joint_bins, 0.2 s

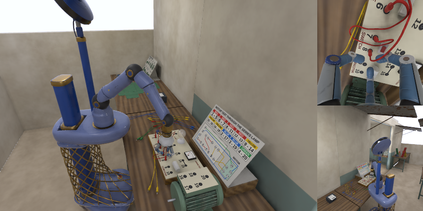R joints 13 43 -14 101 15 39 -44, 495 -194 104, -1 0 -100, 99 15 -1, 29, tips 0 -22 133, 19 11 133, -19 11 133. Torso joints 583. Base. Camera 472 -1036 909, -3 88 -48, 100 3 1

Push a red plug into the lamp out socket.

121 114 124 133 125 138 138 52 128 128 128 128 128 127 128 128 128 128 128 128 128
